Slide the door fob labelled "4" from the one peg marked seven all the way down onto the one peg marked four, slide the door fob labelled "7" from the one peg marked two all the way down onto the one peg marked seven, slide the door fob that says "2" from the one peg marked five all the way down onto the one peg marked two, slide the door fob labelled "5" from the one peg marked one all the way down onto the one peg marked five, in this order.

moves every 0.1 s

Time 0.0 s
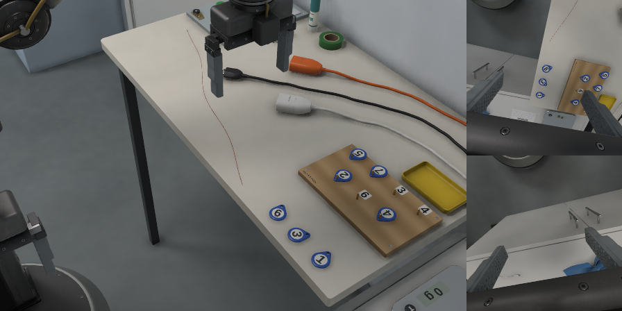C544 R429641339500600500584500554110e364555343 L505623421500600500584500554110e471543474

hold
R500502500 L500502500
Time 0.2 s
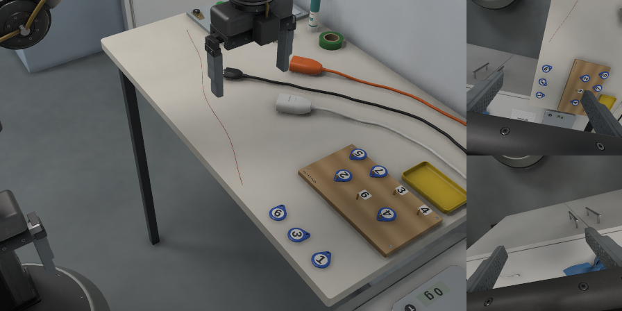C544 R429641339500600500584500554110e364555343 L505623421500600500584500554110e471543474

R500508500e500509500 L500508500e500509500
R500517500e500517500 L499517500e500517500
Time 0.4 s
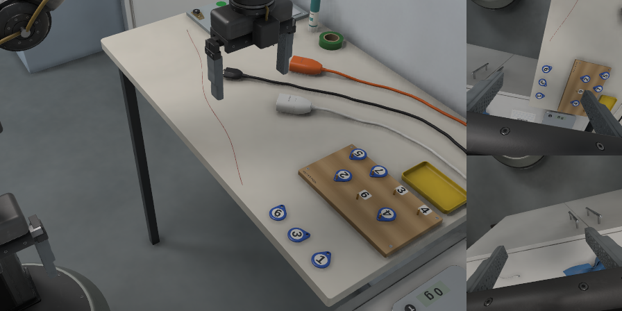C544 R429643339500600500584500554110e364556343 L505625421500600500584500554110e472544474

R499524500e500523499 L499524500e501523500
R500527499e500524498 L500527500e502524501
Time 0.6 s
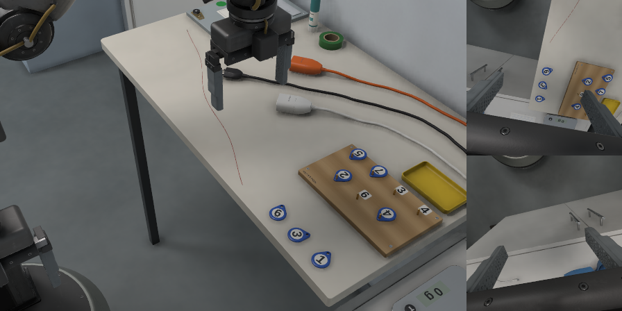C544 R429649339500600500584500554110e364561343 L505631421500600500584500554110e472549474

R500525499e500523499 L500526500e502524500
R500523500e500523500 L500523500e501523500
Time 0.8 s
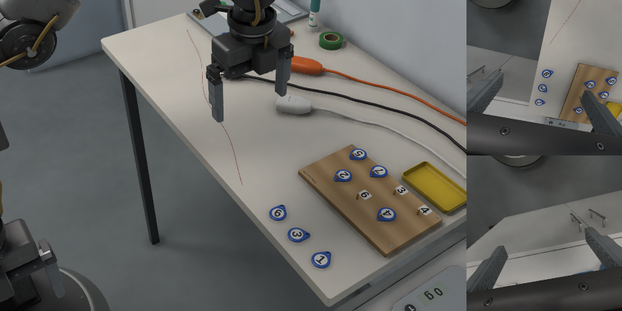C544 R429654339500600500584500554110e364566342 L505636421500600500584500554110e472554474

R499521501e500521500 L500520500e500521500
R499520500e500521500 L500519500e500520500
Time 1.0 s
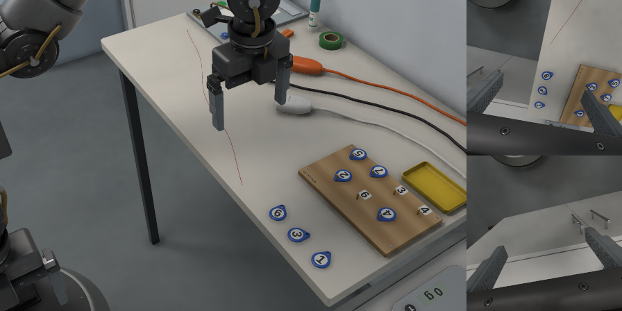C544 R429658339500600500584500554110e364571342 L505640421500600500584500554110e472559474

R500519500e499520500 L500519500e499520500
R500515500e499519502 L499515500e497518499
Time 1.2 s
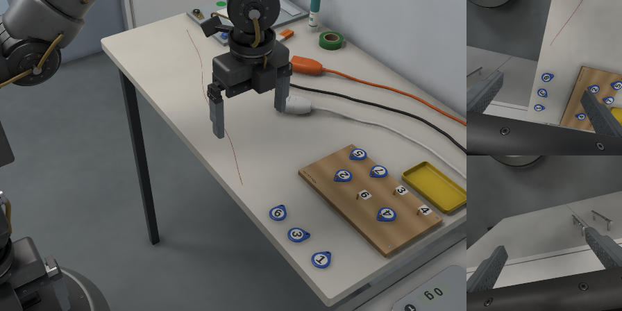C544 R429662339500600500584500554110e364575342 L505644421500600500584500554110e472563474

R500508500e499511502 L499508500e497511499
Le498504499
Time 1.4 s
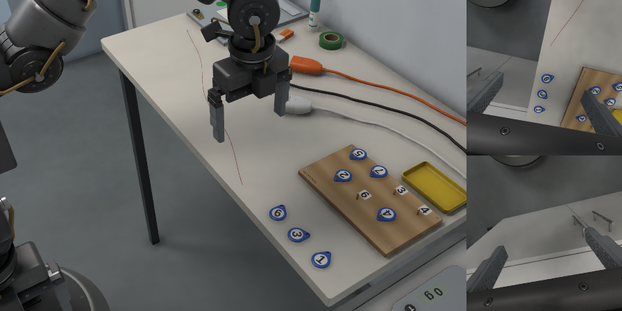C544 R429663339500600500584500554110e364578343 L505645421500600500584500554110e471566474

hold
hold
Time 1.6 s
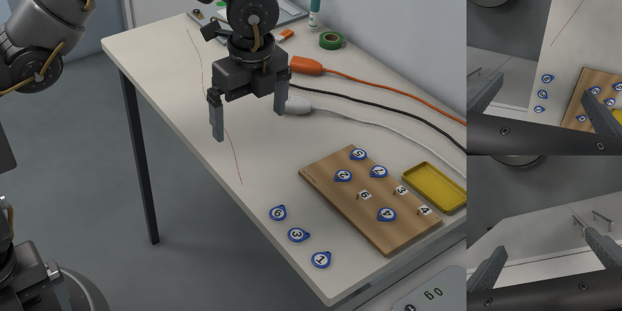C544 R429663339500600500584500554110e364578343 L505645421500600500584500554110e471566474

hold
L504502499500503499460
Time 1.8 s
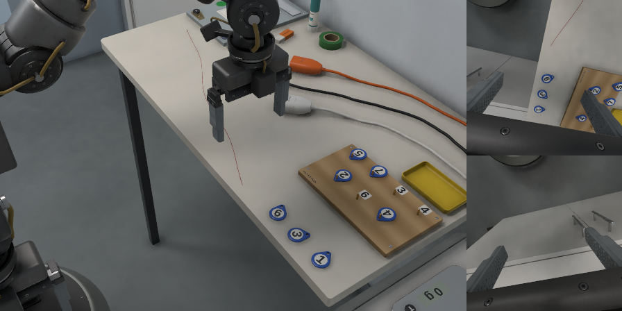C544 R429663339500600500584500554110e364578343 L505645421500600500584500554110e471566474

L508504498500508497460
L514507496501514495460
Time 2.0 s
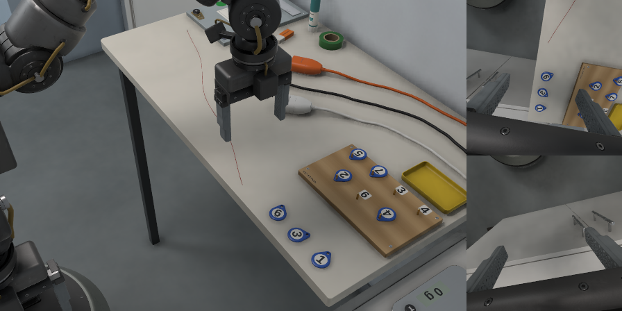C544 R429663339500600500584500554110e364578343 L507646420503600500588498548086e472566473

L521510495502519494460
L528513493504526492465
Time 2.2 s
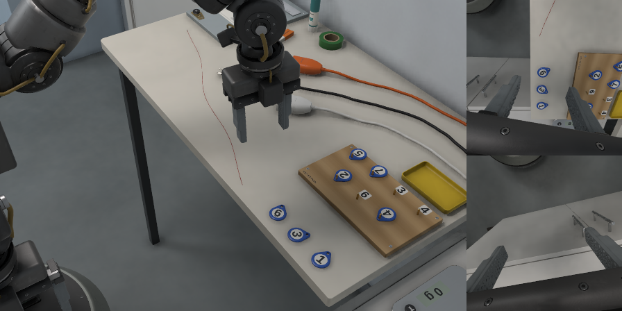C544 R429663339500600500584500554110e364578343 L512649419507600501594493534057e472566471

L534515492505532490500e512508485
L539518491507538488500e515512484
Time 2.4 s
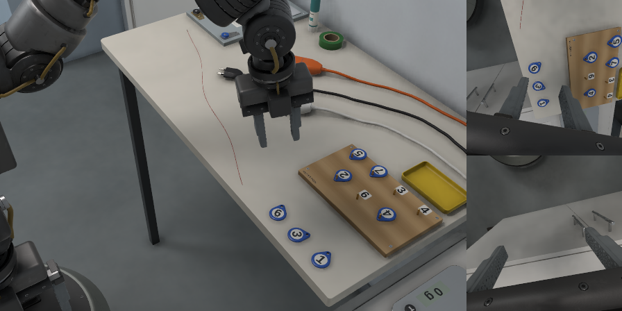C544 R429663339500600500584500554110e364578343 L519652417515599503598485510044e474567467

L543520490509541487500e517516484
L546521489512542487500e515514479
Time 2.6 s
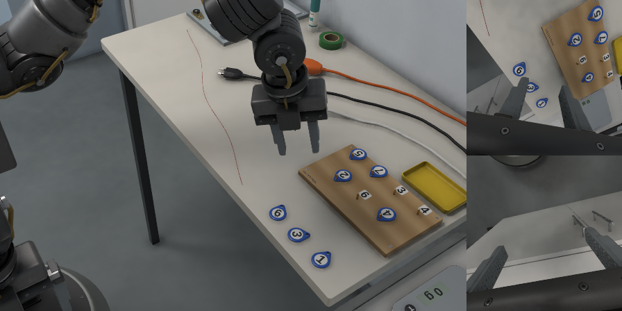C544 R429663339500600500584500554110e364578343 L528656415524597504595477480044e478570464

L547520488514542487500e515516478
L546520489516542487500e514516477
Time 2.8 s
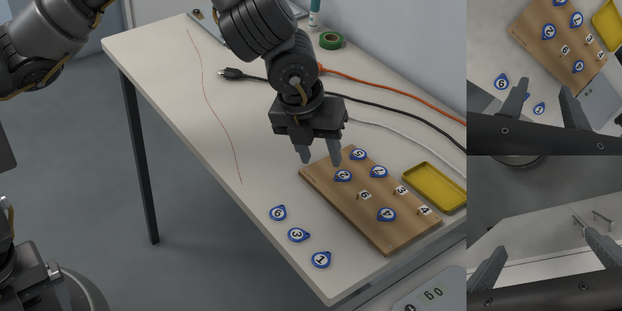C544 R429663339500600500584500554110e364578343 L538660413534594505583473451044e481573459

L545520489518541487500e511515476
L543518490519538488500e511516476
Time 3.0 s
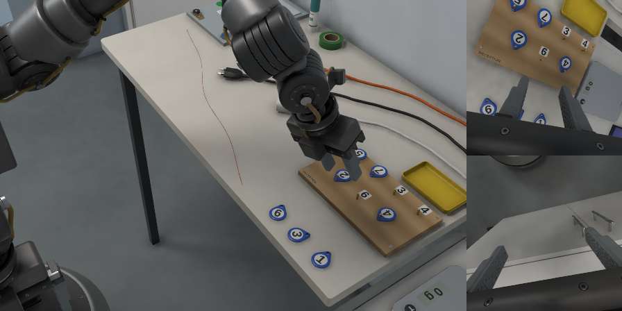C544 R429663339500600500584500554110e364578343 L547665411543590507563476426044e483576454

L539516490519534489500e511518479
L534514491518529490500e511518483
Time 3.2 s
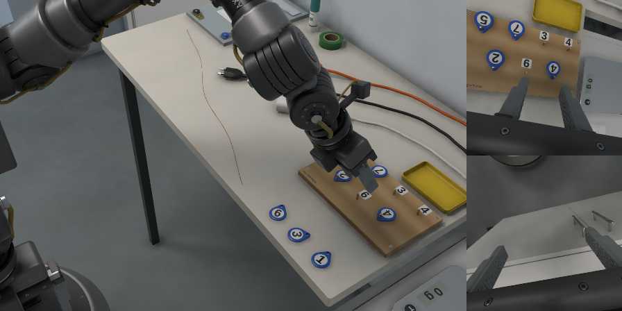C544 R429663339500600500584500554110e364578343 L555668409551586508542483411044e486580449

L529512493515524492500e510517487
L523509494513519494500e508514490
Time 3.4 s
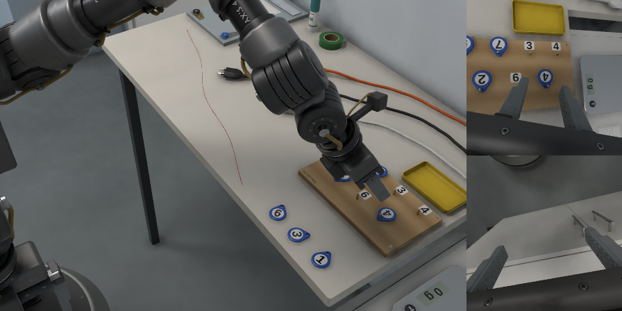C544 R429663339500600500584500554110e364578343 L561670408556582508527492404044e488583446

L518507496510514495500e506513493
L511505497507509496500e505510497
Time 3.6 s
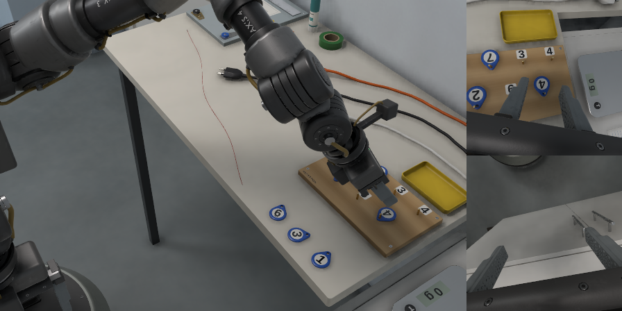C544 R429663339500600500584500554110e364578343 L564672407559580509518497402044e489586444

L507503498504506497500e504508500
L503501499
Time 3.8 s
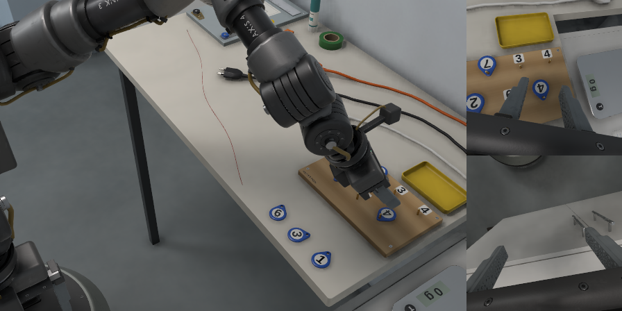C544 R429663339500600500584500554110e364578343 L565672407561579509514500401044e490588444

hold
L500499500500500500500
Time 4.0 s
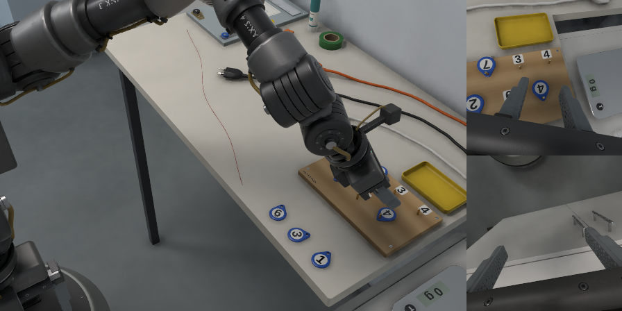C544 R429663339500600500584500554110e364578343 L565672407561579508514500401044e490588444

hold
hold
L501503500
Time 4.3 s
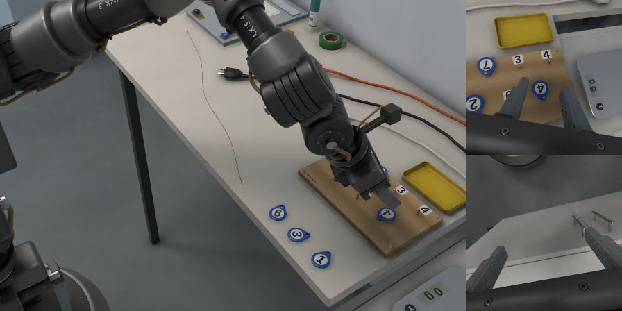C544 R429663339500600500584500554110e364578343 L565672407561579509514500401044e490588444

L503507501
L506510501
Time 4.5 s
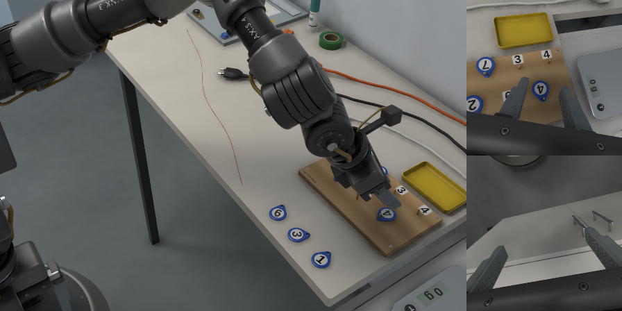C544 R429663339500600500584500554110e364578343 L566673407561579509514500401044e491589444

L507512501
L506514501
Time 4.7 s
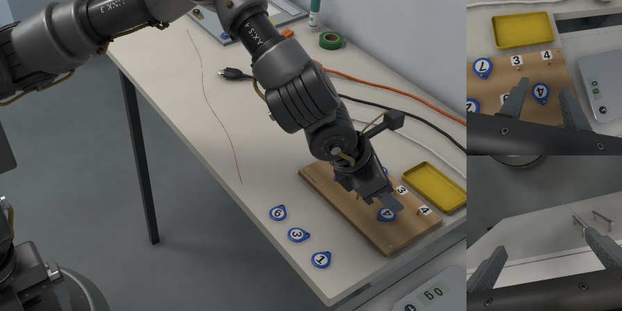C544 R429663339500600500584500554110e364578343 L568676407561579509514500401044e491591443

L504515501
L503515500
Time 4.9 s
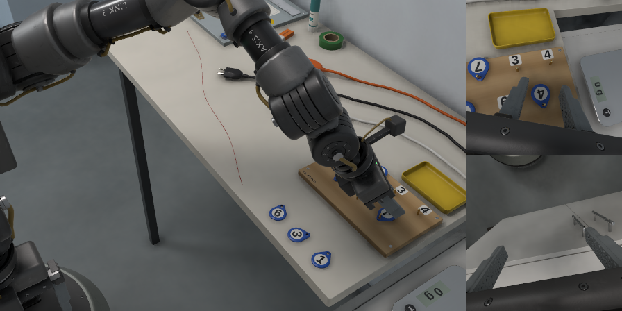C544 R429663339500600500584500554110e364578343 L569679407561579509514500401044e492593442

L501514500
L500512500
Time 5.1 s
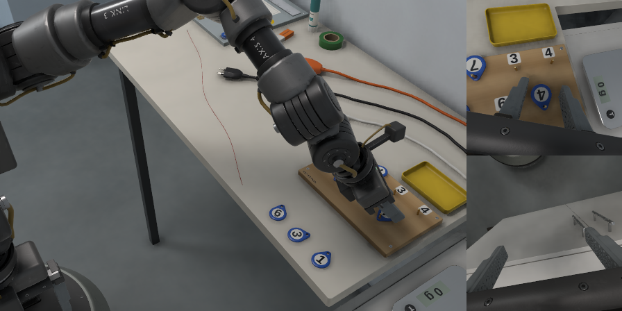C544 R429663339500600500584500554110e364578343 L569682407561579509514500401044e493595442

L499509500
L499506500
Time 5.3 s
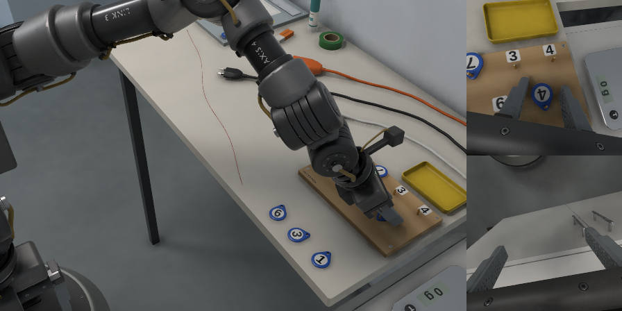C544 R429663339500600500584500554110e364578343 L569684407561579509514500401044e493596441

L499503500
hold
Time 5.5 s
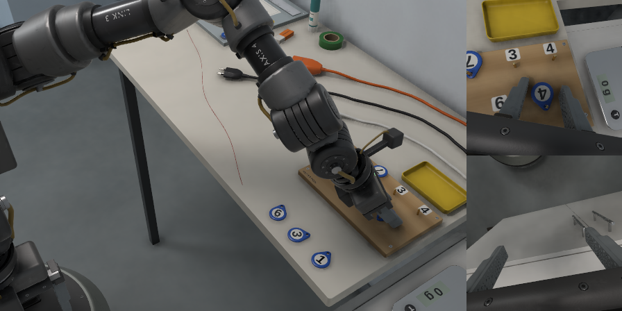C544 R429663339500600500584500554110e364578343 L569685407561579509514500401044e494596441

hold
L500500500
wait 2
L500500500500500500460
L500500500500500500460
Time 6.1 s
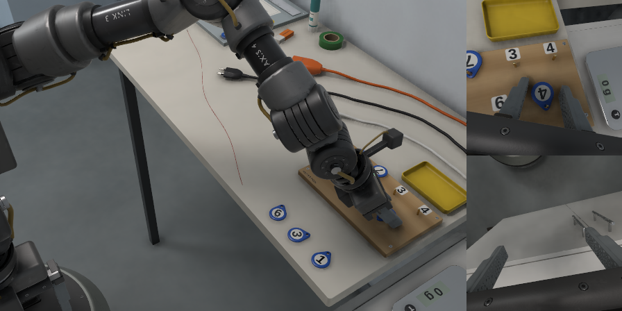C544 R429663339500600500584500554110e364578343 L569685407561579509514500401044e494596441

L500500500500500500460
L500500500500500500460
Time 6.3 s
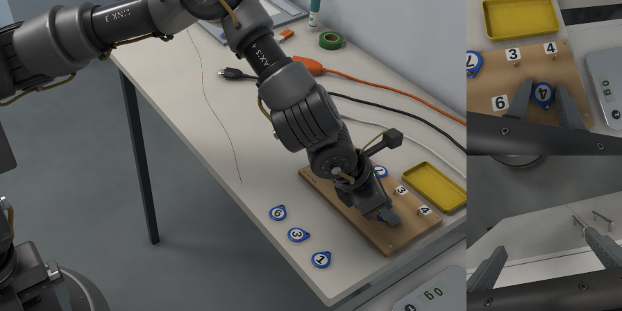C544 R429663339500600500584500554110e364578343 L569685407561579509514500401031e494596441

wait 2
L500499500
L500496500
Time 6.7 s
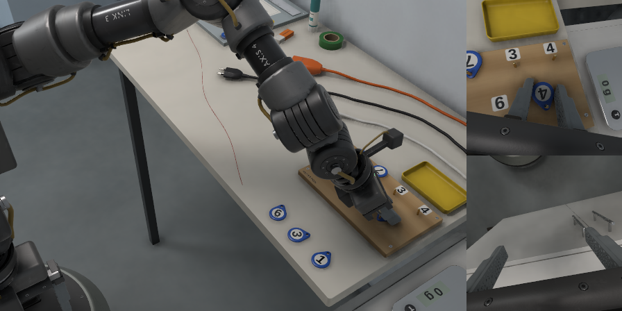C544 R429663339500600500584500554110e364578343 L569685407561579509514500401031e494596441

L500493500
L499489500
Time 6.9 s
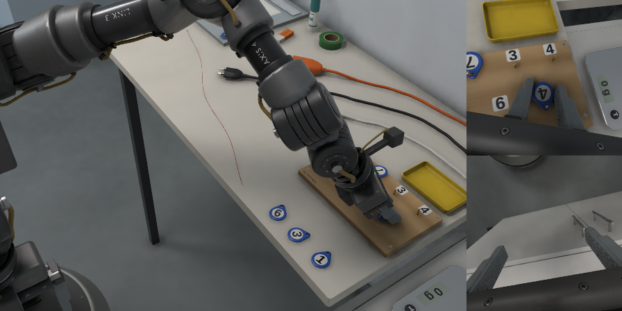C544 R429663339500600500584500554110e364578343 L569684407561579509514500401031e493596441

L499487500
L500486500
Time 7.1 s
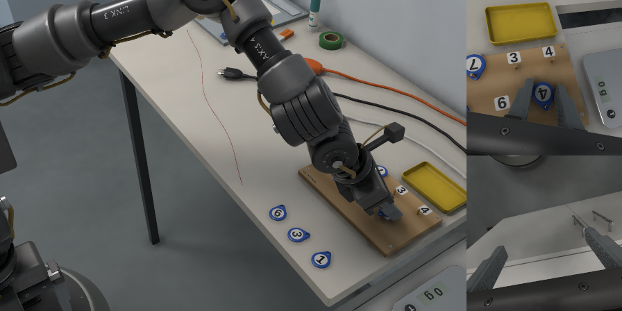C544 R429663339500600500584500554110e364578343 L569681407561579509514500401031e493594442

L503487500
L507489501
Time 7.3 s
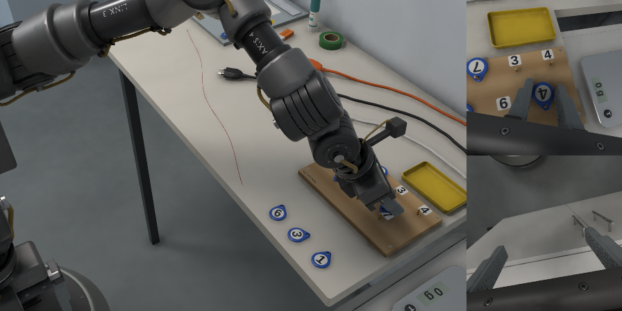C544 R429663339500600500584500554110e364578343 L569679407561579509514500401031e492593442

L515493502
L523496503
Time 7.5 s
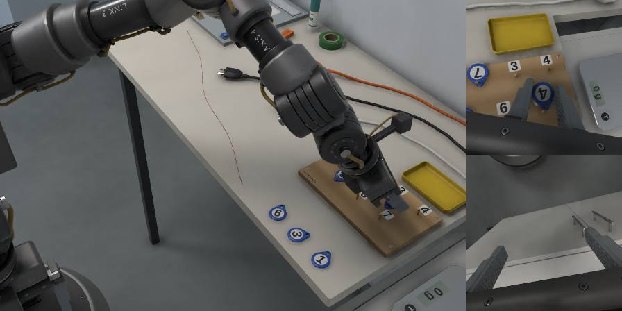C544 R429663339500600500584500554110e364578343 L572677408561579509514500401031e492593442

L528499504
L530501505
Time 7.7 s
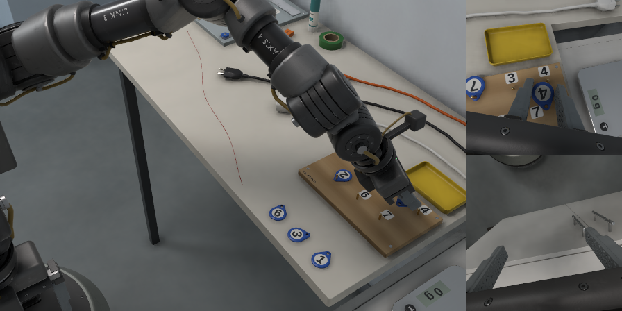C544 R429663339500600500584500554110e364578343 L577677409560579509514500401031e493596440

L526503504
L519505503
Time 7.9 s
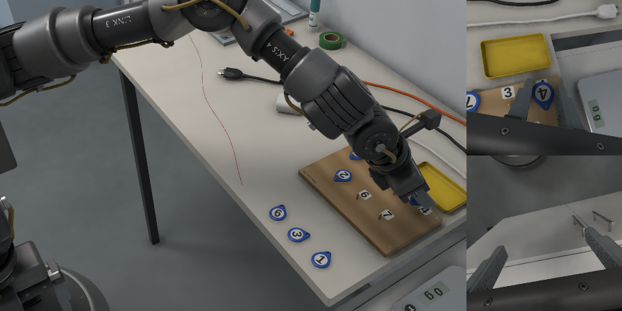C544 R429663339500600500584500554110e364578343 L583678410560579509514500401031e494599437

L511506501
L505506500
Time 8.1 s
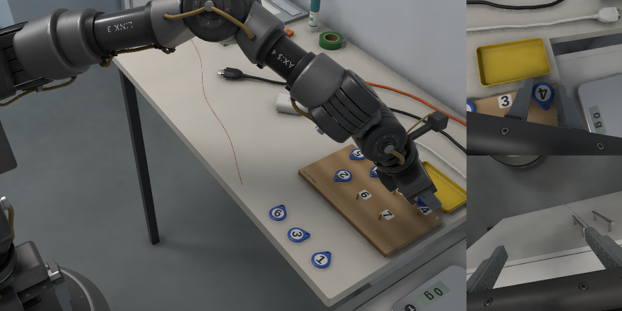C544 R429663339500600500584500554110e364578343 L586679410561579509514500401031e495602436

L501505500
L499503500
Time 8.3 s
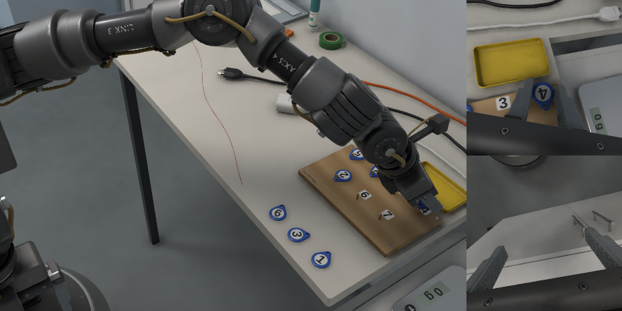C544 R429663339500600500584500554110e364578343 L586680410561579509514500401031e495603436

L499501500
hold
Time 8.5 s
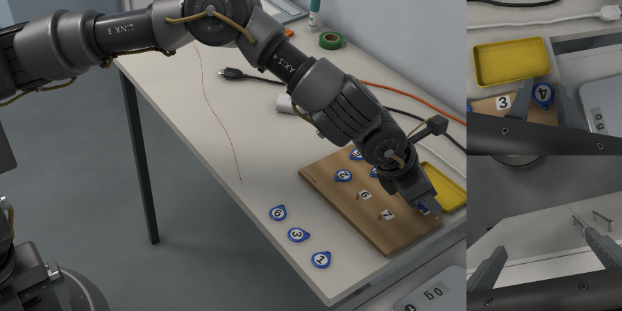C544 R429663339500600500584500554110e364578343 L586681410561579509514500401031e495603436

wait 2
L500501500
L500502500
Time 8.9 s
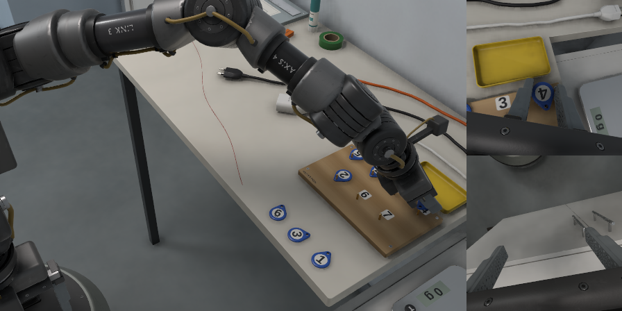C544 R429663339500600500584500554110e364578343 L586681410561579509514500401031e495603436

L500502500
L499502500
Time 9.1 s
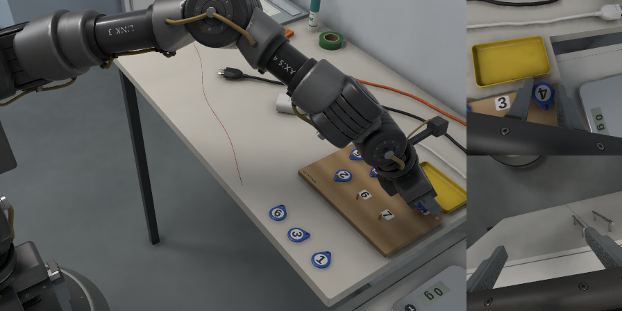C544 R429663339500600500584500554110e364578343 L586681410561579509514500401031e495603436

L499502500
L499503500
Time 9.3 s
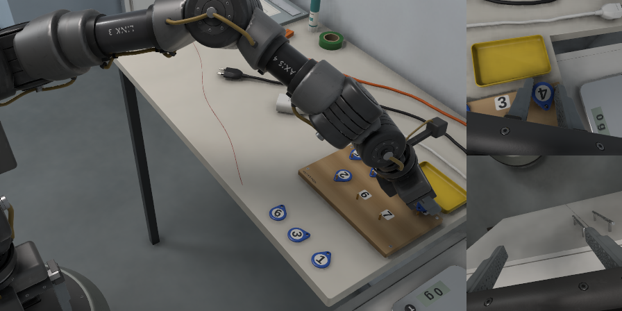C544 R429663339500600500584500554110e364578343 L586682410561579509514500401031e495603436

L500504500
L500505500
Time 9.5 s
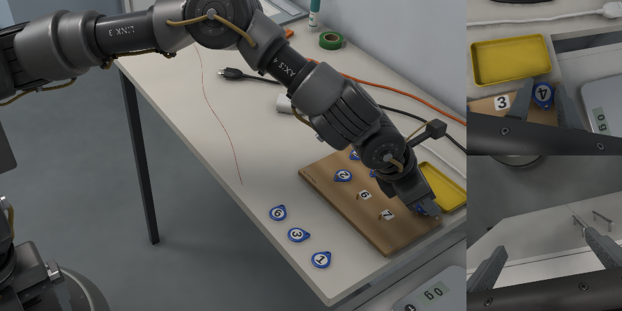C544 R429663339500600500584500554110e364578343 L586683410561579509514500401031e495604436

L500505500
L500504500
